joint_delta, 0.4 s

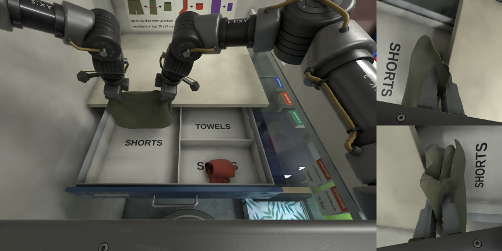R joints 101 -1 -105 83 -54 -1 84, 581 100 257, 27 35 -90, -96 0 -29, 10. L joints 117 20 -131 104 -68 -2 -99, 580 277 256, 28 29 -92, 96 0 29, 7. Torso joints 672. Base. Head 0 54. Camera 123 0 696, 58 0 -81, 0 -100 0

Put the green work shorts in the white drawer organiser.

R473505487539518431510496 L458511518532483427538497 T501 B500500500 E500500
